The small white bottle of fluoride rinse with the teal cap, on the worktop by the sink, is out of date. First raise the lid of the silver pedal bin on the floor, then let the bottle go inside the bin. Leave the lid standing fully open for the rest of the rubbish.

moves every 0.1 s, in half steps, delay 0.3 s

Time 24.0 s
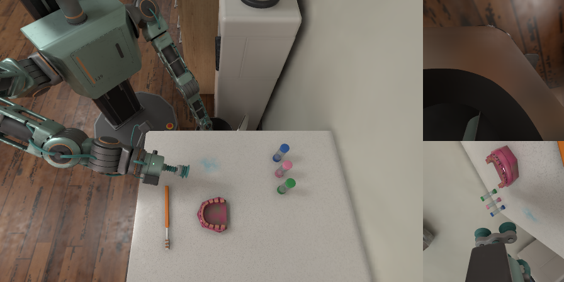C563 R486633300594531487473593525040e368586328 L501844414503600497424504565000e478719435

L498500501
hold
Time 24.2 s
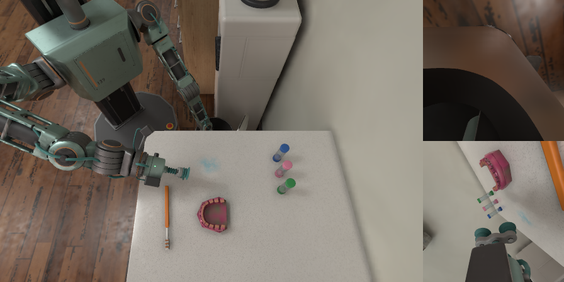C563 R486635300594531487473593525040e368589328 L502847414503600497424504565000e478720434

hold
hold
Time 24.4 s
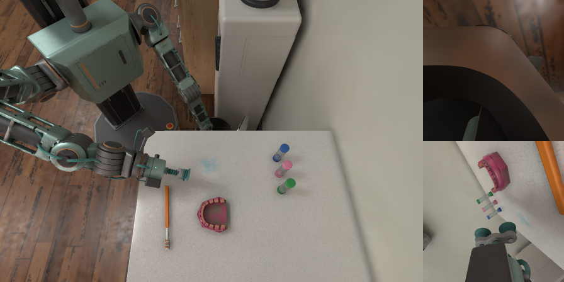C563 R486636299594531487473593525040e368591329 L502848414503600497424504565000e480721432

L500498500500500500530
hold
